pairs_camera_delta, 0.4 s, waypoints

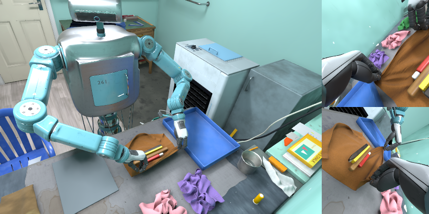R -101 281 822, 4 86 51, 88 -28 39, 0, tips 16 43 122, 21 55 125, 5 54 125. L 94 201 920, -1 90 44, -35 -42 84, 0, tips 13 -40 125, 21 -47 125, 3 -48 126. Base. Camera 814, 9 -77 -64

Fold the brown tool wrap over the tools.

R: position x=-17 y=-25 z=+13 rotation rx=-5.2 ry=+1.5 rz=-2.8 thumb thumb_x=+1 thumb_y=+18 thumb_z=-8 index index_x=-1 index_y=-17 index_z=-7 middle middle_x=+0 middle_y=-6 middle_z=-3 | L: position x=-11 y=-28 z=+17 rotation rx=+0.2 ry=+0.0 rz=-0.2 grip=+1 thumb thumb_x=+5 thumb_y=-25 thumb_z=-11 index index_x=-2 index_y=+16 index_z=-7 middle middle_x=+2 middle_y=+9 middle_z=-5 | base forward=+0 left=+0 turn_left=+0.0
